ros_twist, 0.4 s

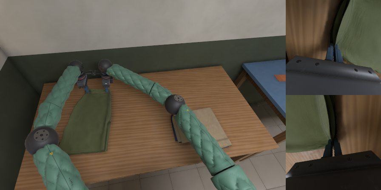R 985 139 32, -12 13 -98, 96 -22 -15, 7. L 1023 273 34, -15 -8 -99, -97 23 13, 4. Base. Camera 232 161 913, 56 -23 -79, -34 -94 3

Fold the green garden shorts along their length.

right_twist: {linear: {x: -0.066, y: 0.016, z: 0.119}, angular: {x: 0.00, y: 0.07, z: 0.00}}
right_gripper: {position: 0.008}
left_twist: {linear: {x: -0.067, y: 0.013, z: 0.122}, angular: {x: 0.01, y: 0.08, z: 0.00}}
left_gripper: {position: 0.000}
cmd_vel: {linear: {x: 0.000, y: 0.000}, angular: {z: 0.000}}
